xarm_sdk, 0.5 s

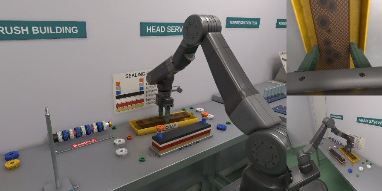R 653 -75 826, 0 0 -100, -99 15 0, 58. Base. Camera -174 582 1283, 80 -51 -30, -54 -84 0
arm.set_servo_cartesian([652.5, -74.7, 826.3, 179.8, 0.0, -98.6])
arm.set_gripper_position(447)
base.move(0.0, 0.0, 0.0)

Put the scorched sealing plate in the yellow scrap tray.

arm.set_servo_cartesian([651.7, -74.4, 799.2, 179.9, 0.0, -98.6])
arm.set_gripper_position(369)
base.move(0.1, 0.0, 0.0)
